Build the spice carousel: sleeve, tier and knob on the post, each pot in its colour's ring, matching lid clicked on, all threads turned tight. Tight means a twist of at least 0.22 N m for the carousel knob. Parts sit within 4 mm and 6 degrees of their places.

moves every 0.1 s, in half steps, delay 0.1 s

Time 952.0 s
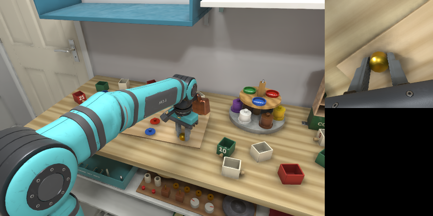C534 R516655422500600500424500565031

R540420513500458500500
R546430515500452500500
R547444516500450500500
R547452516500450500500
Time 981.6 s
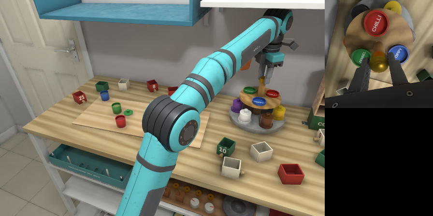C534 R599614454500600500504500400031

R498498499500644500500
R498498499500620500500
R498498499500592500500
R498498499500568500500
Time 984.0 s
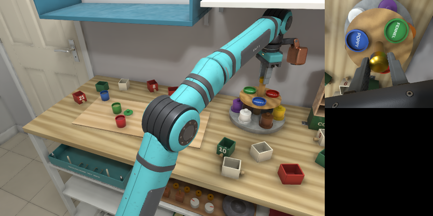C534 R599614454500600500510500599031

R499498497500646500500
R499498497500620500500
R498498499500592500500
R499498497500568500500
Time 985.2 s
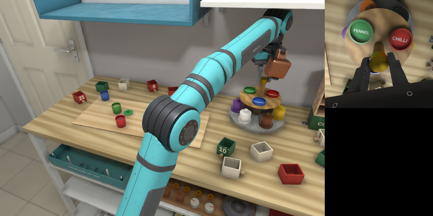C534 R599615454500600500598500482031

R499498497500560500500
R496496498
R496496498501502498500
R496496498501458498500
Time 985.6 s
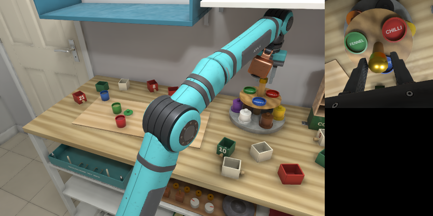C534 R600615454500600500586500449041

R496496498500410500500
R496496498500374500500
R498496499500358500500
R499496497500352500500
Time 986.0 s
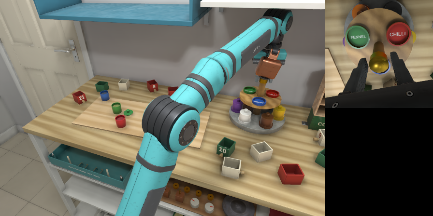C534 R599615454500600500600500493041

R499496497500350500500
R497496497501350498500
R496496498501350498500
R496496498501350498500
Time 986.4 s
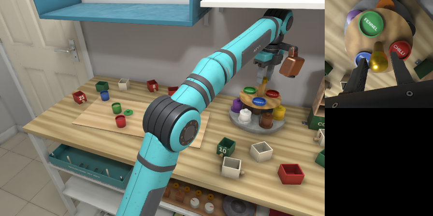C534 R600615454500600500574500568041

R496496498500348500500
R499498497500348500500
R499498497500348500500
R499496497502350501500
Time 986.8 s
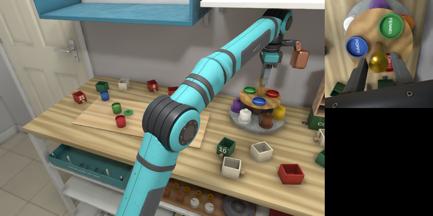C534 R599615454500600499500501600041

R496496498502350501500
R496496498502350501500
R496496498500350500500
R499496497500348500500
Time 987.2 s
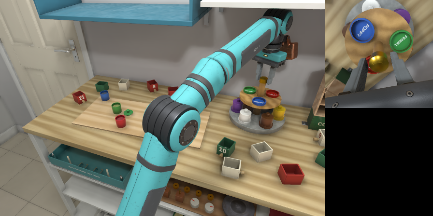C534 R599615454500600500427500568041

R499496497500348500500
R499496497502348501500
R499496497502350501500
R496496498502350501500
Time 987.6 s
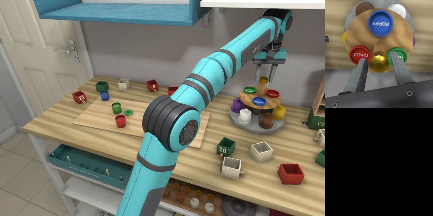C534 R600615454500600500400500492041

R496498498500350500500
R496498498500350500500
R498496499500348500500
R499496497500348500500
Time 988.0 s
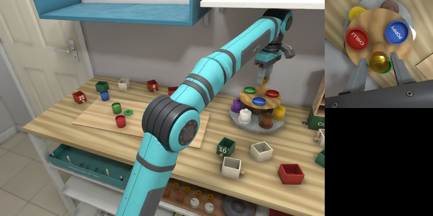C534 R599615454500600500437500422041

R499496497500348500500
R499496497500350500500
R496496498500358500500
R496496498500396500500
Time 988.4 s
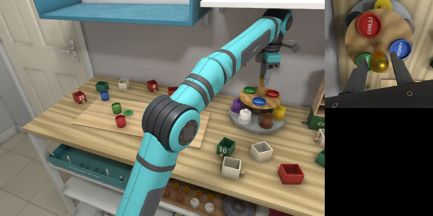C534 R600615454500600500515500401041

R496498498500438500500
hold
R499496497500492500460
R499496497
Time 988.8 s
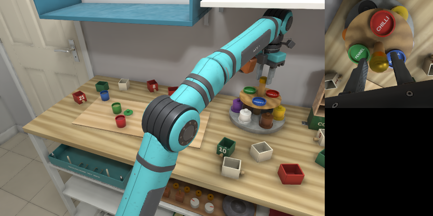C534 R599615454500600500549500413041

hold
R499496497500500500500
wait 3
R498496499500546500500
R498496499500592500500
